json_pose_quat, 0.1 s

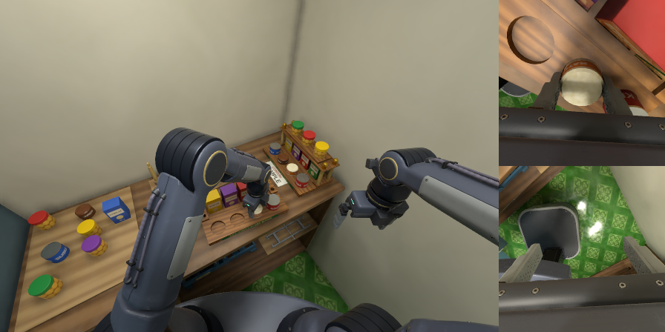R 310 -289 232, 0 0 -100, 0 -100 0, 110. L 467 -19 42, 0 0 -100, 86 -52 0, 52. Base. Head 1 46. Camera 53 0 726, 69 1 -73, 1 -100 0
{"right": {"position": [0.310, -0.289, 0.232], "rotation": [0.000, -1.000, 0.000, 0.001], "gripper": 0.110}, "left": {"position": [0.467, -0.019, 0.042], "rotation": [0.000, -0.871, -0.491, 0.000], "gripper": 0.052}, "base": [0.000, 0.000, 0.000], "head": [0.013, 0.811]}

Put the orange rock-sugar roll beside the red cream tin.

{"right": {"rotation": [0.000, -1.000, 0.000, 0.000]}, "left": {"position": [0.467, -0.019, 0.039], "gripper": 0.042}}
